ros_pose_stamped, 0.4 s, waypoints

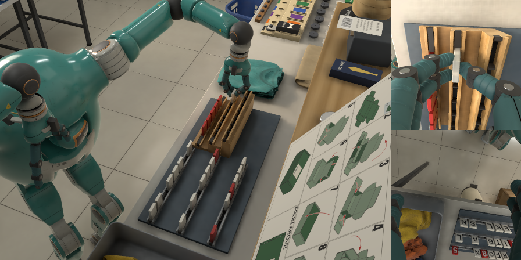R 304 -109 250, -1 0 -100, -59 81 1, 126, tips 0 -75 146, 12 74 147, -12 74 147. L 343 545 99, -4 1 -100, 93 36 -3, 2, tips 0 11 145, 12 -9 147, -12 -9 147. Camera 992 -318 963, -50 51 -70, 72 70 0
right_pose: {position: {x: 0.3038, y: -0.1089, z: 0.2501}, orientation: {x: 0.308, y: -0.951, z: -0.003, w: 0.003}}
right_gripper: {position: 0.1261}
right_thumb: {thumb_x: 0.0000, thumb_y: -0.0749, thumb_z: 0.1456}
right_index: {index_x: 0.0115, index_y: 0.0736, index_z: 0.1467}
right_middle: {middle_x: -0.0115, middle_y: 0.0736, middle_z: 0.1467}
left_pose: {position: {x: 0.3434, y: 0.5449, z: 0.0992}, orientation: {x: -0.565, y: -0.825, z: 0.008, w: 0.017}}
left_gripper: {position: 0.0025}
left_thumb: {thumb_x: 0.0000, thumb_y: 0.0106, thumb_z: 0.1452}
left_index: {index_x: 0.0115, index_y: -0.0091, index_z: 0.1469}
left_middle: {middle_x: -0.0115, middle_y: -0.0088, middle_z: 0.1472}

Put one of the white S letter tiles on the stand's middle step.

right_pose: {position: {x: 0.3039, y: -0.1090, z: 0.2500}, orientation: {x: 0.308, y: -0.951, z: -0.004, w: 0.003}}
left_pose: {position: {x: 0.3425, y: 0.5446, z: 0.0953}, orientation: {x: -0.565, y: -0.825, z: 0.008, w: 0.017}}
left_gripper: {position: 0.0000}
left_thumb: {thumb_x: 0.0000, thumb_y: -0.0042, thumb_z: 0.1382}
left_index: {index_x: 0.0115, index_y: 0.0036, index_z: 0.1416}
left_middle: {middle_x: -0.0115, middle_y: 0.0045, middle_z: 0.1412}
